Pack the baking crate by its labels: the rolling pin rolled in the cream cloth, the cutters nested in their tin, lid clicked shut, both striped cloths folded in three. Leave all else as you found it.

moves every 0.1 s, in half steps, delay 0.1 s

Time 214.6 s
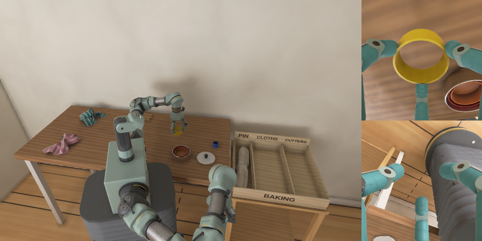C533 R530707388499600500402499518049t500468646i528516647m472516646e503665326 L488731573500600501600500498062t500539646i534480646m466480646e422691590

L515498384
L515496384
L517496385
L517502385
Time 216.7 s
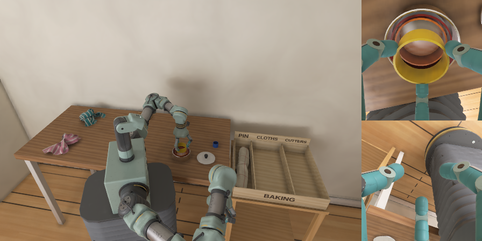C533 R530707388499600500402499518049t500468646i528516647m472516646e503665326 L495733534500600500600500498062t500539646i534480646m466481646e450681587

L498514500
L498518500500498500500
L498518500
L498520500
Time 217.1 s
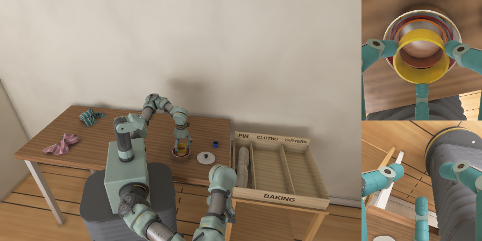C533 R530707388499600500402499518049t500468646i528516647m472516646e503665326 L495735534500600500600500498062t500539646i534480646m465481646e450682587

L498520500
L498520500
L499514498
L499510498
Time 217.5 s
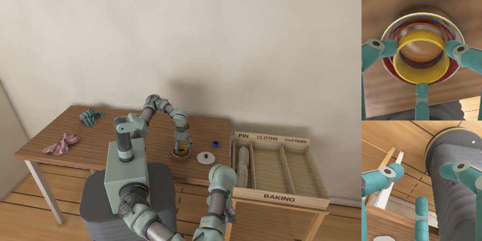C533 R530707388499600500402499518049t500468646i528516647m472516646e503665326 L495739534500600500600500499062t500539646i534480646m465481646e450684587

hold
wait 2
Lt500492499i491506498m509506498
Lt500497499i497502499m503502499
Lt500501500i501500500m499500500
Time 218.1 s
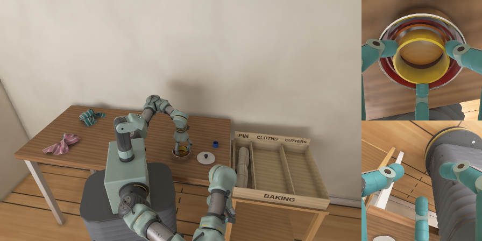C533 R530707388499600500402499518049t500468646i528516647m472516646e503665326 L495741533500600500600500499063t500539647i534480646m465481646e450684587

Lt500502500i502499500m498499500
Lt500503500i503498500m498498500
Lt500503500i503498500m497498500
L498498500t500503500
hold
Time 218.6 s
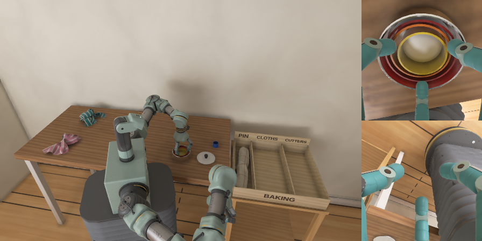C533 R530707388499600500402499518049t500468646i528516647m472516646e503665326 L495741533500600500600500499070t500542647i537479646m463479646e450684587

hold
Lt500501500
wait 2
L492476506
L482458516
L464448539
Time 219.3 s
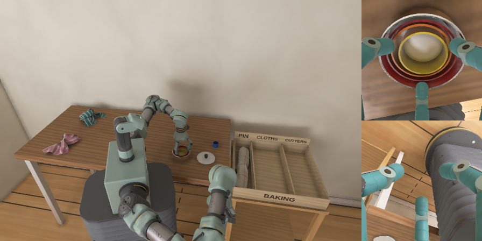C533 R530707388499600500402499518049t500468646i528516647m472516646e503665326 L494739534500600500600500499073t500545647i538478646m461478646e449684587

L445458559
L426474577
L418488588
L415496591
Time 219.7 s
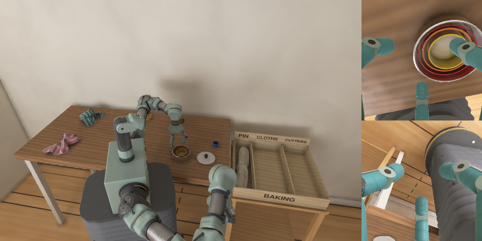C533 R530707388499600500402499518049t500468646i528516647m472516646e503665326 L487733542500600500600500499073t500545647i538478646m461478646e436685589

L414498593
L414498593
L414498593
L414498593
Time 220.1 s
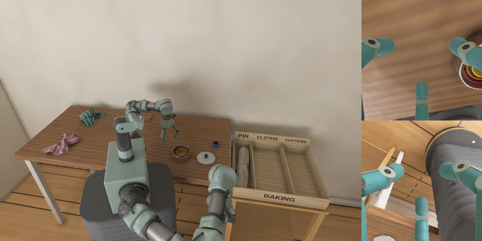C533 R530707388499600500402499518049t500468646i528516647m472516646e503665326 L471733560500600499600500499073t500545647i538478646m461478646e413695589

L413498592e389516466
L413498592e390488460
L413496592e389466455
L414496593
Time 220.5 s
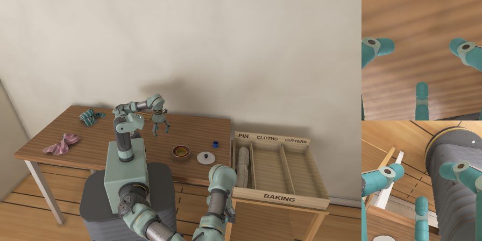C533 R530707388499600500402499518049t500468646i528516647m472516646e503665326 L458733573500600499600500499073t500545647i538478646m461478646e393700583

L414496595
L414496593
L414496593e441478462
L414498593e452482466
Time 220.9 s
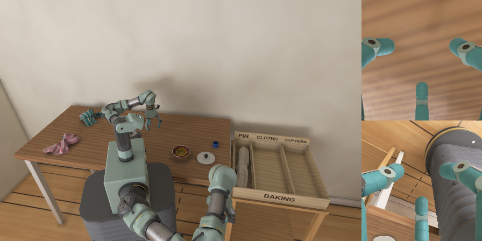C533 R530707388499600500402499518049t500468646i528516647m472516646e503665326 L442733591500600499600500499073t500545647i538478646m461478646e378694575

L414498593e465482473
L413498592e474484480
L415498591
L415508589
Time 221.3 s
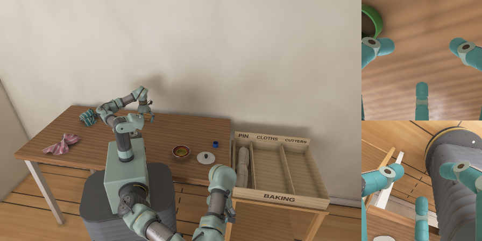C533 R530707388499600500402499518049t500468646i528516647m472516646e503665326 L427733607500600499600500499073t500545647i538478646m461478646e371691570

L421518584
L435524567
L454524547
L476516523
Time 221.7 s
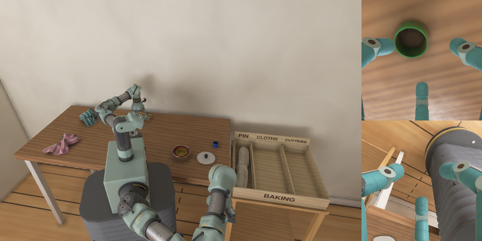C533 R530707388499600500402499518049t500468646i528516647m472516646e503665326 L414736621500600499600500499073t500545647i538478646m461478646e369689568

hold
hold
L499496498
hold
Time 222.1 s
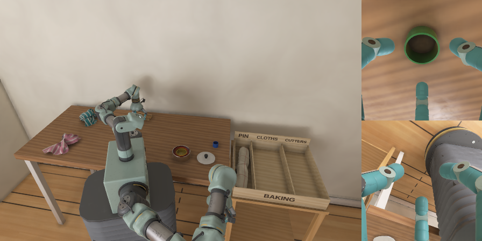C533 R530707388499600500402499518049t500468646i528516647m472516646e503665326 L412738623500600500600500499073t500545647i538478646m461478646e369689569

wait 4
L499496496
hold
hold
hold
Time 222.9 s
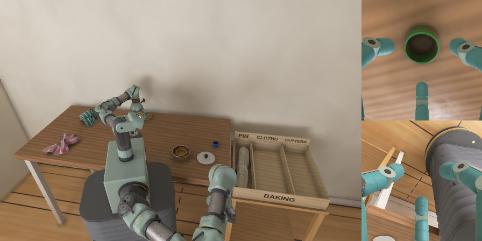C533 R530707388499600500402499518049t500468646i528516647m472516646e503665326 L412738623500600500600500499073t500545647i538478646m461478646e369689568

L498504500e500512500
L498512500
L499522498
L499526498
L499530498
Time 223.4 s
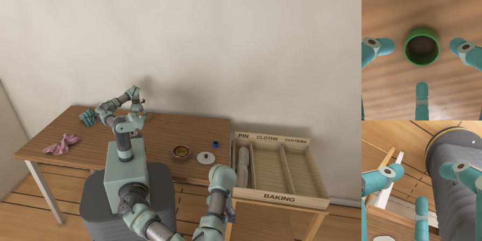C533 R530707388499600500402499518049t500468646i528516647m472516646e503665326 L412739623500600500600500499073t500545647i538478646m461478646e369691569

L499530498
L499526498
L499518498
hold
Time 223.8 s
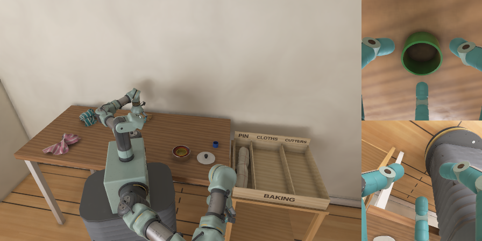C533 R530707388499600500402499518049t500468646i528516647m472516646e503665326 L412745623500600500600500499073t500545647i538478646m461478646e369694568

hold
hold
Lt500496500i496502500m504502500
Lt500495500
Lt500495500i496502500m504502500
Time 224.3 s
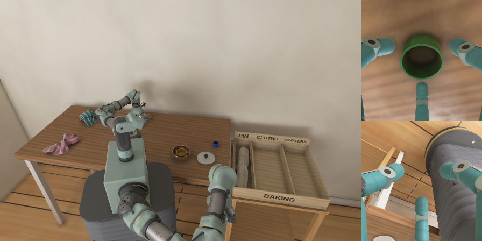C533 R530707388499600500402499518049t500468646i528516647m472516646e503665326 L412747623500600500600500499072t500544647i538478646m462478646e369695568

Lt500495500i496503500m504502500
Lt500495500i496503500m504502500
Lt500495500i496503500m504502500
Lt500495500i496502500m504502500
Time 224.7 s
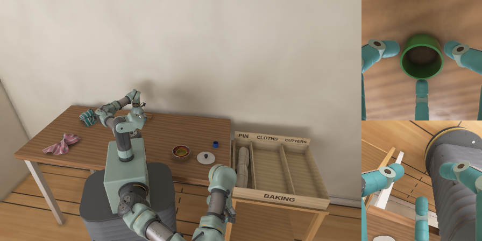C533 R530707388499600500402499518049t500468646i528516647m472516646e503665326 L412747623500600500600500499059t500537647i533481647m467481646e369695568

Lt500495500i496502500m504502500
Lt500495500i496502500m504502500
Lt500495500i496502500m504502500
Lt500497499i496502499m503502499
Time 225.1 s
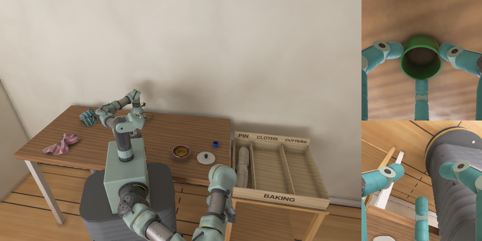C533 R530707388499600500402499518049t500468646i528516647m472516646e503665326 L412747623500600500600500499049t500531647i529483647m471483647e369695568

Lt500494497i492505497m508505497
Lt500490496i487508495m513508495
hold
Lm512507496
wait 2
L501476496
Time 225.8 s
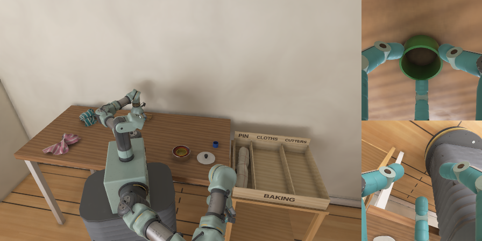C533 R530707388499600500402499518049t500468646i528516647m472516646e503665326 L412747623500600500600500499047t500530646i528484646m472484646e369695568

L507452489e503482503
L520428474
L535420457
L551432440
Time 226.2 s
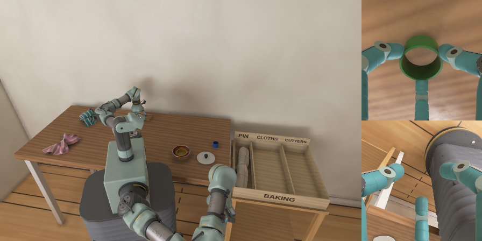C533 R530707388500600500402499518049t500468646i528516647m472516646e503665326 L414739621500600500600500499047t500530646i528484646m472484646e369693568

L563448426
L571472418e510504509
L574486413499500498500e515520514
L577496409
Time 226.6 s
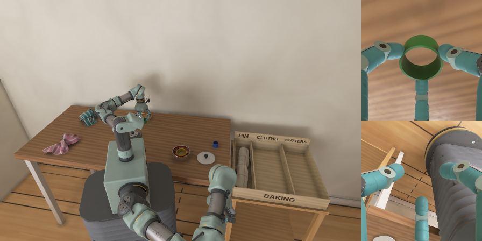C533 R530707388499600500402499518049t500468646i528516647m472516646e503665326 L425731609500600501600500499047t500530646i528484646m472484646e370688569

L579496410
L579498410
L579498410e551520537
L579496410e559518538
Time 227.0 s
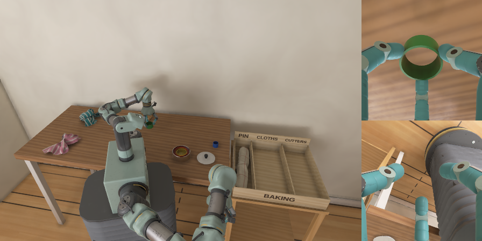C533 R530707388499600500402499518049t500468646i528516647m472516646e503665326 L439731594500600500600500499047t500530646i528484646m472484646e374692572

L577498409e568518543
Re500502500 L577496409e580514543
L577498409e588514543
L579496410
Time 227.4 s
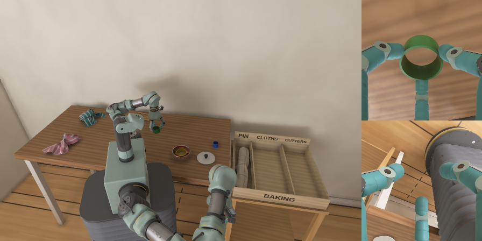C533 R530707388499600500402499518049t500468646i528516647m472516646e503666326 L453731579500600500600500499047t500530646i528484646m472484646e384695579

L579498410
L579496410
L577496409
L577496409
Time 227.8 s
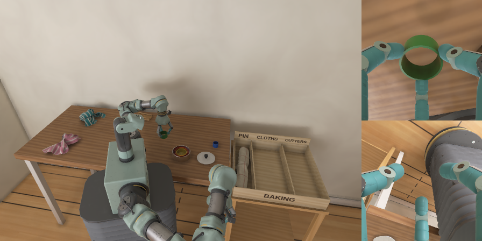C533 R530707388499600500402499518049t500468646i528516647m472516646e503666326 L467731564500600500600500499047t500530646i528484646m472484646e402695586

L579498410
L579498410e638470508
L579500410e640466498
L577502409
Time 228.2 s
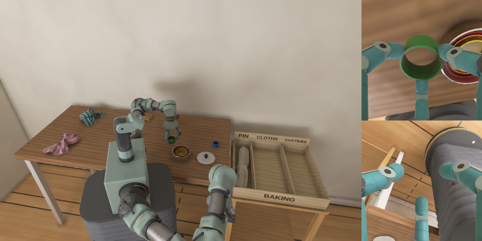C533 R530707388499600500402499518049t500468646i528516647m472516646e503666326 L481731549500600500600500499047t500530646i528484646m472484646e424691590

L573506415
L560508430
L543508448
L523506471
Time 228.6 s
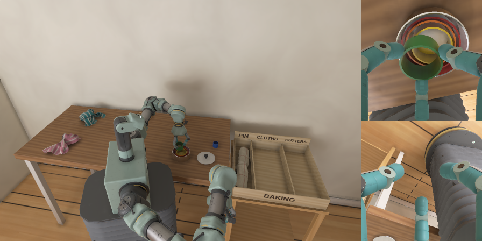C533 R530707388499600500402499518049t500468646i528516647m472516646e503665326 L493732535500600500600500499047t500530646i528484646m472484646e447687588

Lm513506496
hold
hold
hold
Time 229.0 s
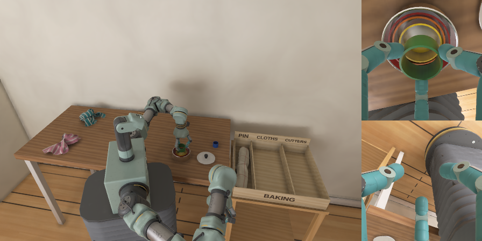C533 R530707388499600500402499518049t500468646i528516647m472516646e503665325 L495733533501600500600499499047t500530646i528484646m472484646e452687587

hold
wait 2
L498498501
hold
hold
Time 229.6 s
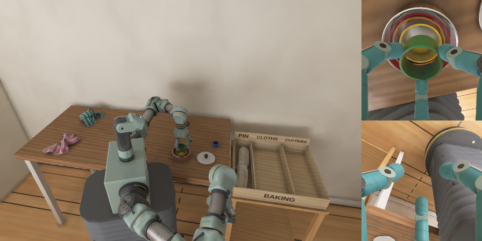C533 R530707388499600500402499518049t500468646i528516647m472516646e503665325 L495733533501600500600499499047t500530646i528484646m472484646e452687587

Li487506495m512507496
hold
hold
L498504500
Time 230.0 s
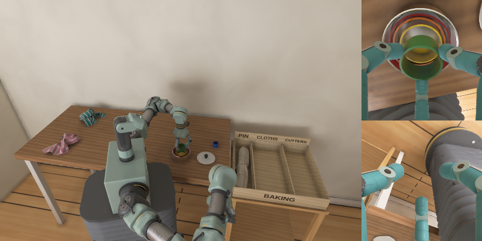C533 R530707388499600500402499518049t500468646i528516647m472516646e503665325 L495733533501600500600499499047t500530646i527484646m472484646e452687587

L498508500
L498516500500502502500
L498518500
L499522498
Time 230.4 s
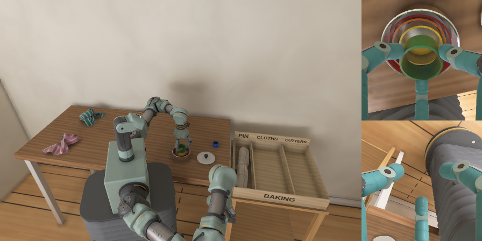C533 R530707388499600500402499518049t500468646i528516647m472516646e503665325 L495735533501600500600499499047t500530646i527484646m472484646e451688587

L499522498
L498522500
L498520500
L498518500
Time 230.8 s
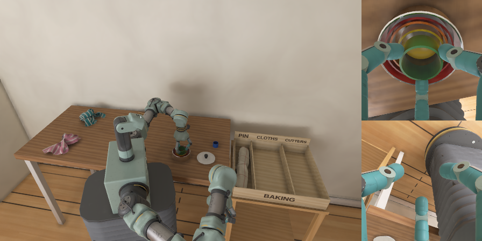C533 R530707388499600500402499518049t500468646i528516647m472516646e503665325 L495739533500600500600500498047t500530646i527484646m472484646e452690587

L498512500
L498506500
hold
hold
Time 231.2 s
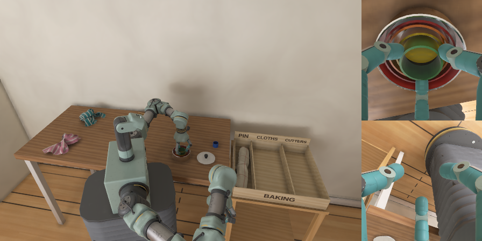C533 R530707388499600500402499518049t500468646i528516647m472516646e503665325 L495742533500600500600500498047t500530646i527484646m472484646e451691587

hold
Lt500493498i491505497m510504497
Lt500498499i497502499m503501499
Lt500501500i501500500m499500500
Lt500502500i501499500m498499500
Lt500503500i502498500m497499500
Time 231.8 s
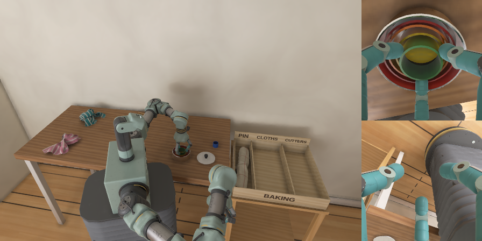C533 R530707388499600500402499518049t500468646i528516647m472516646e503665325 L495742533500600500600500498050t500532646i529484646m470483646e451691587

Lt500504500i503498500m497498500
Lt500504500m498499500
hold
Lt500502500
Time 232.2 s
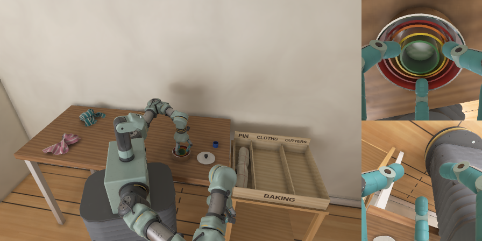C533 R530707388499600500402499518049t500468646i528516647m472516646e503665325 L495742533500600500600500498057t500536646i531482646m468482646e451691587

Li501500500
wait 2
L504476501
L515456506
L538444515
L560450522
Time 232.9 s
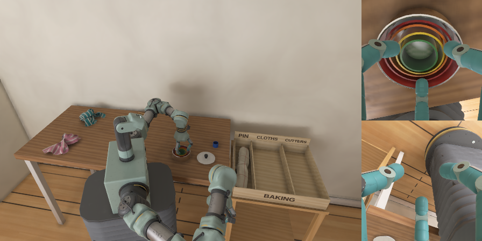C533 R530707388499600500402499518049t500468646i528516647m472516646e503665325 L496740533500600500600500498059t500538646i532481646m468482646e452690587

L583468532
L598484535502498500500
L608494540
L610498540
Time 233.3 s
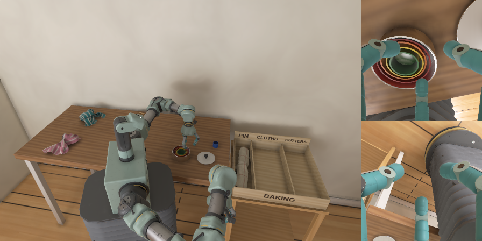C533 R530707388500600500402499518049t500468646i528516647m472516646e503665325 L508733538499600499600501499059t500538646i532481646m468482646e458687585

L609498542
L607498542
L607498542
L608498540
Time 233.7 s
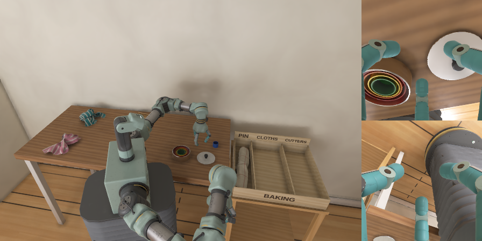C533 R530707388499600500402499518049t500468646i528516647m472516646e503665325 L527733545499600500600501499059t500538646i532481646m467482646e468685581

L606508539
L600518538
L579526531
L557524522
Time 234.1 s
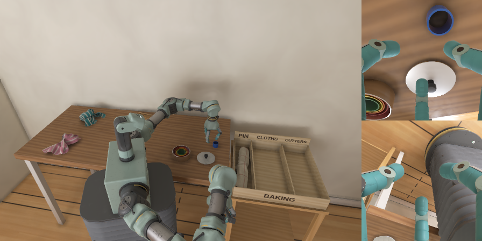C533 R530707388500600500402499518049t500468646i528516647m472516646e503665325 L544734552499600500600501499059t500538646i532481646m467482646e479684574

L528516511
hold
hold
hold
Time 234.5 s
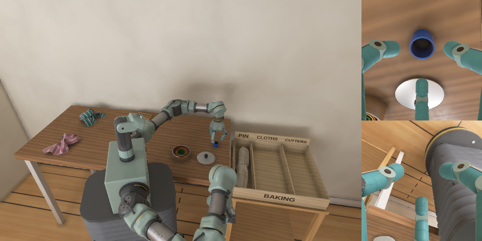C533 R530707388499600500402499518049t500468646i528516647m472516646e503665325 L553738555499600500600501499059t500538646i532481646m467482646e485685570

hold
L498504500
L498508500
L498516501
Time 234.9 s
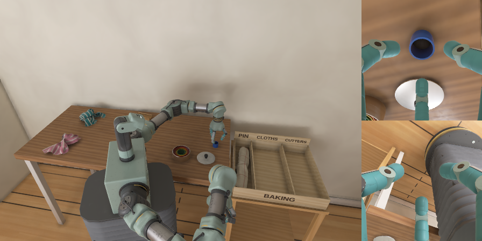C533 R530707388499600500402499518049t500468646i528516647m472516646e503665325 L553738555500600500600500499059t500538646i532481646m467482646e485685570

L498520501
L498524501500500498500
L498524500
L498524500
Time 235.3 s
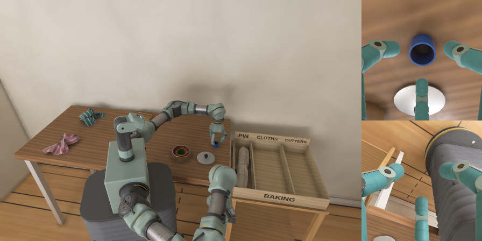C533 R530707388499600500402499518049t500468646i528516647m472516646e503665325 L553742556500600500600500499059t500538646i532481646m467482646e484687571

L498524500
L498518500
L498512500
hold
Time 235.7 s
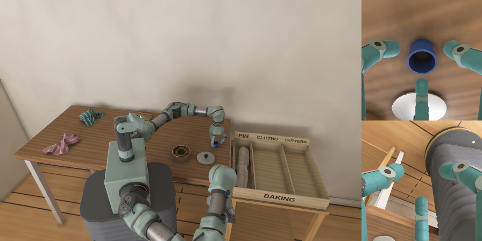C533 R530707388499600500402499518049t500468646i528516647m472516646e503665325 L553746556500600501600500499059t500538646i532481646m467482646e484690571

hold
hold
Lt500496500i497502500m503501500
Li496502500m504502500
Lt500496500
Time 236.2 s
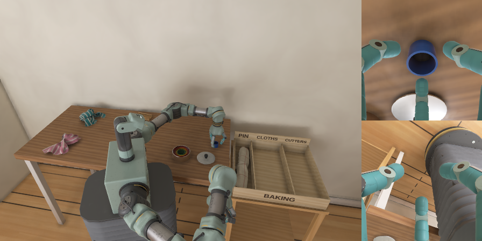C533 R530707388499600500402499518049t500468646i528516647m472516646e503665325 L553747556500600500600500499056t500536646i531482646m469482646e484690571

Lt500496500i496502500m504502500
Lt500496500i496502500m504502500
Lt500496500
Lt500496500i496502500m504502500
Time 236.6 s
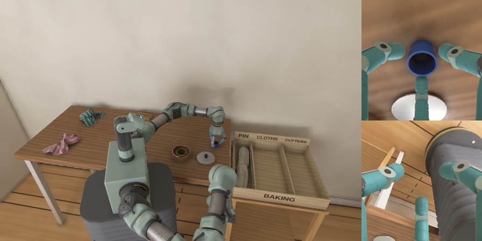C533 R530707388499600500402499518049t500468646i528516647m472516646e503665325 L553747556500600500600500499045t500531646i527485646m473485646e484690571

Lt500496500m503502500
Lt500496500i497502500m503502500
Lt500496500i497502500m503502500
Lt500496500i497502500m503502500
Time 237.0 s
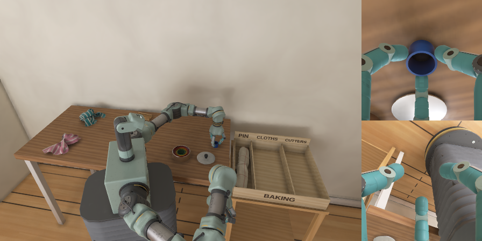C533 R530707388499600500402499518049t500468646i528516647m472516646e503665325 L553747556500600500600500499037t500526646i523486646m477486646e484690571

Lt500501500i499501500m499500500
Lt500497499i496502499m504503499
Lt500493497i491505496m509505496
Lt500490496i488507494m513507494
Li489506495
hold
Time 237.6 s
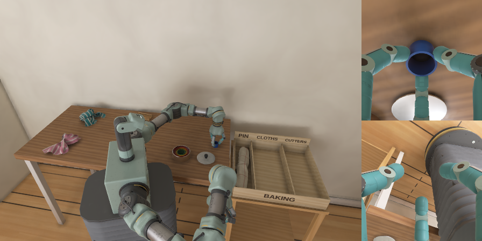C533 R530707388499600500402499518049t500468646i528516647m472516646e503665325 L553747556500600500600500499033t500524646i521488646m478488646e484690571

Lm511506496
hold
hold
L494478499
L488458497498500500500
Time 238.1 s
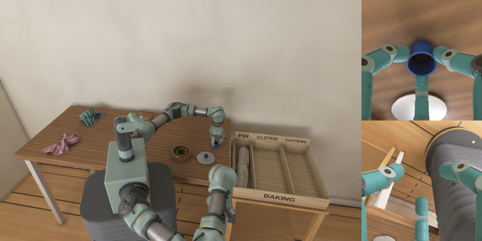C533 R530707388499600500402499518049t500468646i528516647m472516646e503665325 L553747556500600500600500499033t500524646i521488646m478488646e484690571

L471434491
L455426483
L434430476
L421444469
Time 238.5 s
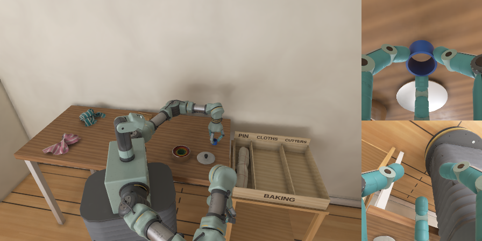C533 R530707388499600500402499518049t500468646i528516647m472516646e503665325 L551740555501600500600499499033t500524646i521488646m478488646e481686573

L409464466500500502500
L404482463
L400492464
L398498462
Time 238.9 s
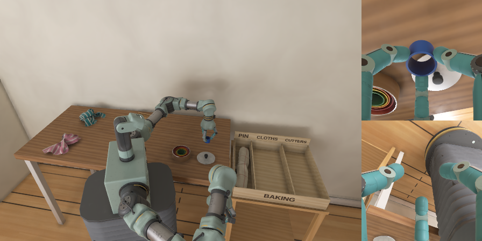C533 R530707388499600500402499518049t500468646i528516647m472516646e503665325 L536731549501600500600499499033t500524646i521488646m478488646e472683578

L396498461
L396498461
L396498461
L398498462
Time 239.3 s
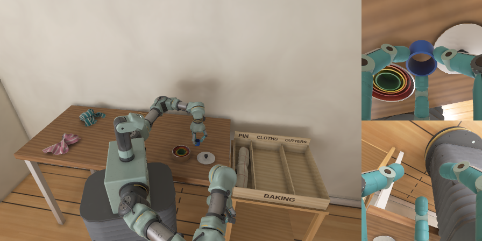C533 R530707388499600500402499518049t500468646i528516647m472516646e503665325 L521731543501600500600499499033t500524646i521488646m478488646e462685583

L398502462
L402506463
L419510471
L440510478
